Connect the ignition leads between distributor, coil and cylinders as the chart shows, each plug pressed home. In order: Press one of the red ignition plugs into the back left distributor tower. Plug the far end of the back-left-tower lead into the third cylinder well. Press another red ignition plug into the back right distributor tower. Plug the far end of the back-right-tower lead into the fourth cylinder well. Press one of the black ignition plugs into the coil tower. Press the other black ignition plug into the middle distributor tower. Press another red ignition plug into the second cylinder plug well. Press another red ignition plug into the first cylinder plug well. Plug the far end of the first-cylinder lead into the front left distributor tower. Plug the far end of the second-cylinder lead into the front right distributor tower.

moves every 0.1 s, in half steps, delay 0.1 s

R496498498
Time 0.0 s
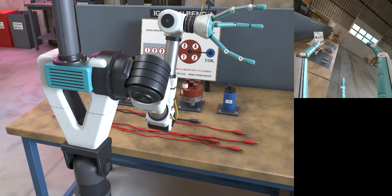C526 R584565489592507462463497407175t500404700i583548700m417548700e506647504

R496494498t500506500i495497500m505497500
R496492498t500512500i490494500m510494500
R496490498t500512500i490494500m510494500
Rt500511500i491495500m509495500
Rt500511500i490495500m510495500
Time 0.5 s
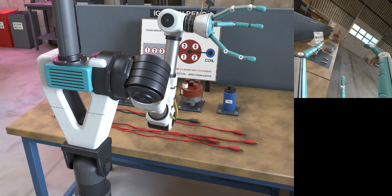C526 R584564489592507462463497407157t500415700i574542700m426542700e506646504

Rt500511500i491495500m509495500
Rt500511500i491495500m509495500
Rt500511500i491494500m509494500
Rt500511500i491494500m509494500
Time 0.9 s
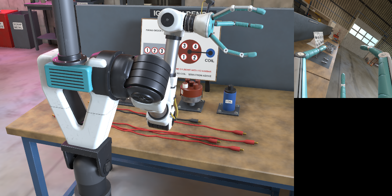C526 R584564489592507462463497407130t500429700i562536700m438536700e506646504

Rt500511500i490494500m510494500
R496496498t500511500i490495500m510495500
R495494497t500511500i490495500m510495500
Rt500512500i490494500m510494500
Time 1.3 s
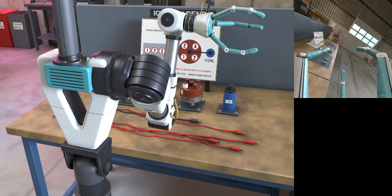C526 R584564489592507462463497407101t500444700i550529700m450529700e506646504

Rt500512500i490494500m510494500
Rt500512500i490494500m510494500
Rt500512500i490494500m510494500
Rt500512500i489494500m511494500
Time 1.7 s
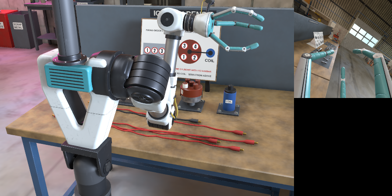C526 R584563489592507462463497407071t500460700i537522700m463522700e506646505

Rt500513500i489494500m511494500
Rt500506500i489494500m511494500
Rt500506500i495497500m505497500
Rt500504500i495497500m505497500
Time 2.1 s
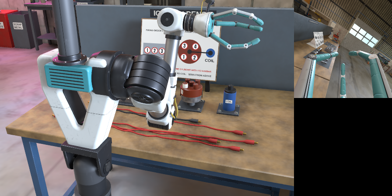C526 R584563489592507462463497407041t500475700i524514700m476514700e506646505

Rt500508498i493496498m507496498 B499502500
Rt500501500i499499500m501499500 B495512500
Rt500499500i500499500m500499500 B490526500
Ri502501501m498501501 B485541500
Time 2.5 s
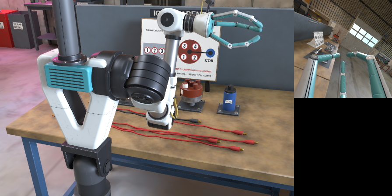C526 R584564488592508462463497407026t500481699i517510699m483510699e504646505

B481550500
B479553500
B481549501
B484539501
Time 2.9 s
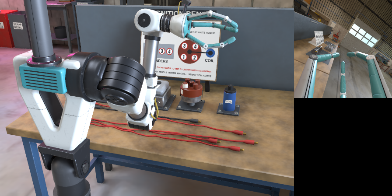C526 R561563489592507463463497407031t500479699i519511700m481511700e483645505

B489525500
B495510500
hold
hold
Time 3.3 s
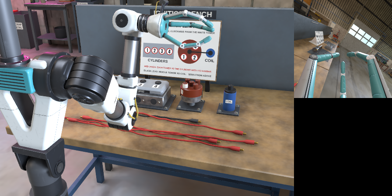C526 R546562489593506463463497407031t500479699i519511700m481511700e471646504

hold
hold
hold
hold
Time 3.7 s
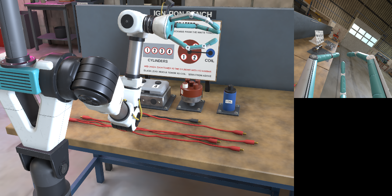C526 R550564488592507463463497407031t500479699i519511700m481511700e472646504

hold
hold
hold
hold
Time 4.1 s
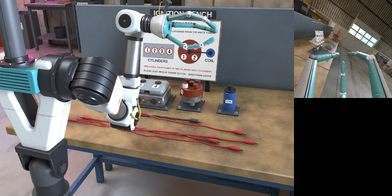C526 R549563488592507463463497407031t500479699i519511700m481511700e471646504

hold
R494494500499500498500
R494492502496500498500
R493486504492498496500e516504494
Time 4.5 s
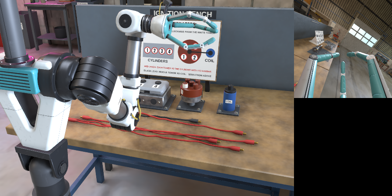C526 R549563488592507463463497407031t500479699i519511700m481511700e471646504

R492482506486498496500e525504492
R491476511482496494500e532506489
R488470513478496492500e538506486
R484466519474496491500e543506482
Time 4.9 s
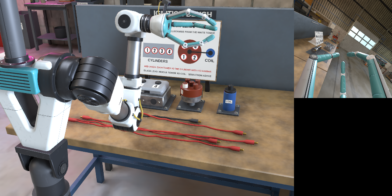C526 R548561490593503463464492407031t500479699i519511700m481511700e474646503

R481462521468496490500e550506479
R478460526464496488500e557506475
R473458530458496488500e565506471
R470458536452498486500e571506466
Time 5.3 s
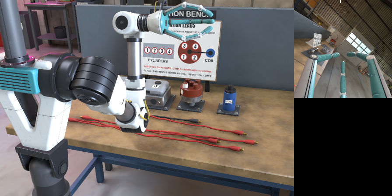C526 R546555493594493466465479409031t500479699i519511700m481511700e481647501

R467460538447500484500e574506461
R464464544442502484500e580504456
R460468549436502483500e584502450
R457476555429506481500e589498444
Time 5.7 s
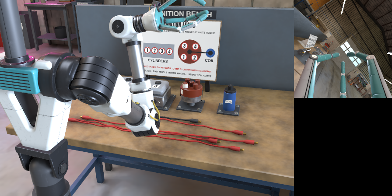C526 R542548500593476471463457418031t500479699i519511700m481511700e492648495

R455484559425510479500e593496437
R453494563421514478500e597492432
R456506566417518476500e597486426
R457520567411524475500e599480419
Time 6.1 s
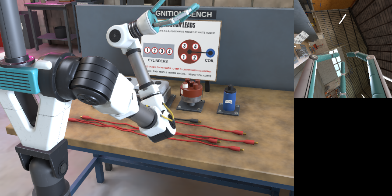C526 R535543510588456480454433442031t500479699i519511700m481511700e506647487

R461536569407528474500e600474413
R466550568403534472500e600466408
R473568564400538469500e598460402
R484584558396544467500e594452395
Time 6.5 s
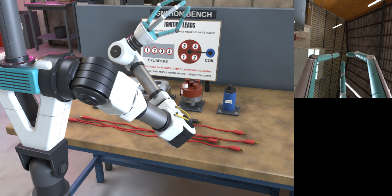C526 R528547522578438495438423486031t500479699i519511700m481511700e522643474

R497600549395550465500e592444389
R513610544391556464500e588432390
R542616543385560466500e587414398
R580606555379564474500e582394418
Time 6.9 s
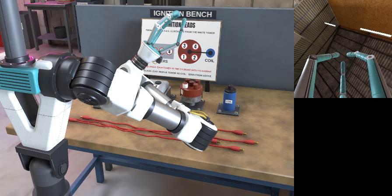C526 R526561532566427516429445544031t500479699i519511700m481511700e536635458

R617588561382566487500e574384443
R639570563387564499500e560384465
R643562558393560506500e549392480
R633558550396556509500e538400489
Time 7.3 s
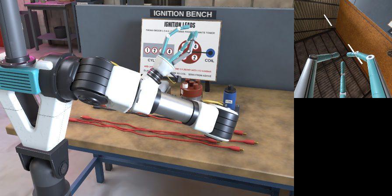C526 R542577543568437537449496586031t500479699i519511700m481511700e548618447

R618558544400548511500e530408495
R600560541401542510500e524414503
R588562533402536512500e519420505
R582566523400534511500e517424504
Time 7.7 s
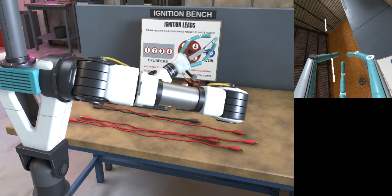C526 R563589551582463544474544586031t500479699i519511700m481511700e554604447

R580570508393532509500e513426502
R576574497383530507500e510430502
R566572489379528505500e506440508
R555568482379522505500e503448510
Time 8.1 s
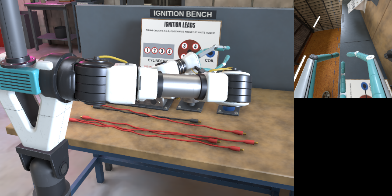C526 R578602554591491540485584552031t500479699i519511700m481511700e556592449

R544562478382516505500e500458516
R535556473385512506500e500458513
R530552470389506507500e499460517
R526548465391504511500e499460514
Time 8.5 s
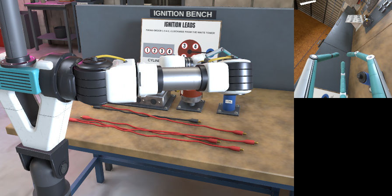C526 R586615550595516527486599492031t500479699i519511700m481511700e556584451

R522544461395500512500e500460506
R518538456398498515500e498460510
R514532454403494519500e498460507
R510528453409494519500e498462507
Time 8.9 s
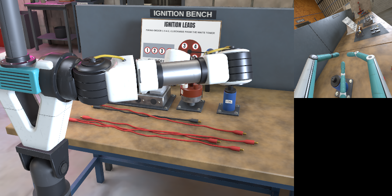C526 R591624543594533512481577439031t500479699i519511700m481511700e556578453

R507526452414492522500e498464504
R504522452420492523500e498468504
R501516452426490523500e497468500
R498512452431490524500e497472500
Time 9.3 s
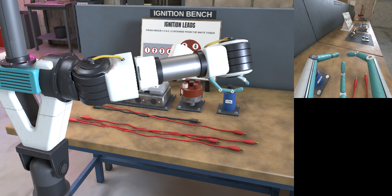C526 R592630535589545496478537410031t500479699i519511700m481511700e555572454

R497510453437490524500e496470501
R495508457441490523500e497474500
R495506460447490524500e496474501
R493504464454492523500
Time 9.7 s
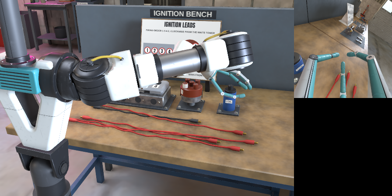C526 R592633527584552484481499402031t500479699i519511700m481511700e555567455

R493502467460492521500
R493500470466494518500e497486503
R494500474470494517500e499488498
R493500477476494515500e497486503
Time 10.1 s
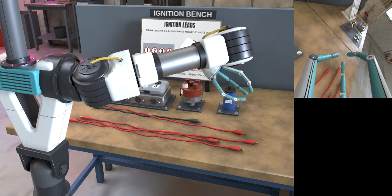C526 R591634521578557474488474404031t500479699i519511700m481511700e554564455

R493500482481496511500
R494498487486496509500
R495496491491498505500
hold
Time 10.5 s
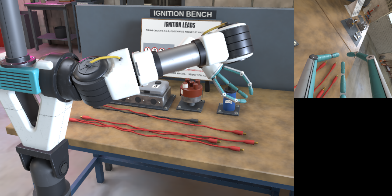C526 R590635518575559469492462408031t500479699i519511700m481511700e554562455

hold
hold
hold
hold
R497514497
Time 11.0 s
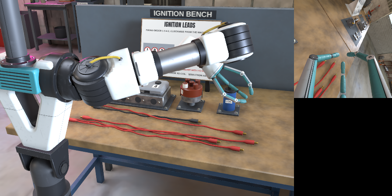C526 R590634517574559469493460409031t500479699i519511700m481511700e554562455

R497534497
R496560495
R496578495
R495592494
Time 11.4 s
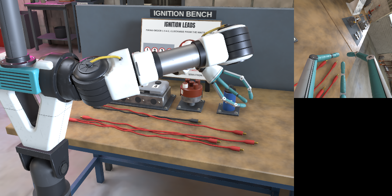C526 R590640517574559468493460409031t500479699i519511700m481511700e554563455

R495602494e499534524
R494598492e499542524
R496590493e500550513
R495570494e502552509
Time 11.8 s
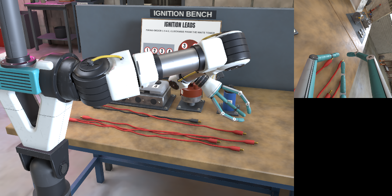C526 R590656516574559468493460409031t500479699i519511700m481511700e554569460

R495554494e501536504
R496532495e500522506
Re500510503
hold
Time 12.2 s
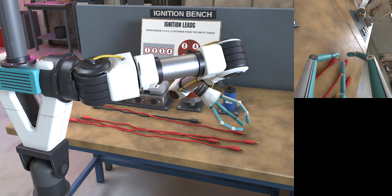C526 R590665515574559468493460409031t500479699i519511700m481511700e554575461

hold
hold
hold
R493504501
R487512503
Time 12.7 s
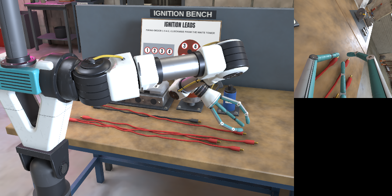C526 R590665515574559469493460409031t500479699i519511700m481511700e554575461

R480524507
R478530508
R480534507
R484536506
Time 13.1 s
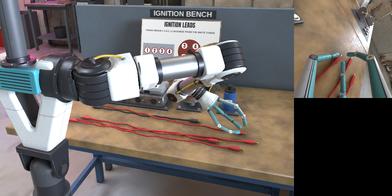C526 R587669517574559469493460409031t500479699i519511700m481511700e553577464

R488534502500502500500
R493526501
R494518500
Rt500500501i497499500m501497500
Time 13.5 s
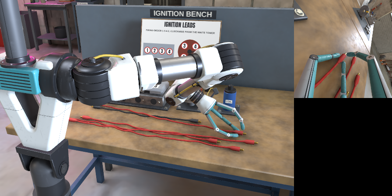C526 R586674518575558468492460409028t500482698i519511700m483513699e552580467

Rt500502500i492496498m506493498
Rt500508498i484491495m513488495
Rt500511496i481489492m517487493
R498508491t500503499i495497498m507493497
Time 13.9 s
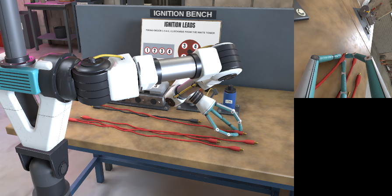C526 R586674518575558468492460408014t500487697i510506697m489510698e552580468

Rt500507498i490494496m512490495
Rt500510497i486492494m515488493
hold
Rm515487493
hold
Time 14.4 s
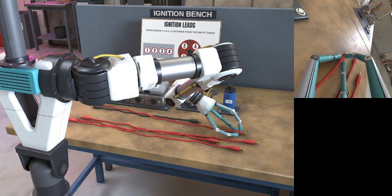C526 R586674518575558468492460409013t500488697i511506697m489509698e552580467

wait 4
R498492494
R498476494
R497450497501502504500
R494424505507506505500t500509498i491497498m511489495
R488406513515512511500t500507498i496499499m509491496
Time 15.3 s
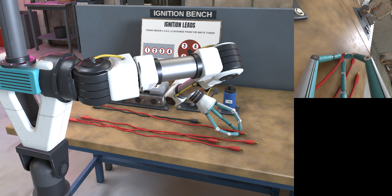C526 R586672517574559468493460409011t500487697i508504696m489509698e553579466

R482400523523518515500t500508498
R478404529530522520500i496499499m509490496e509458467
R476408531534524521500e504458468
R476414533535526523500
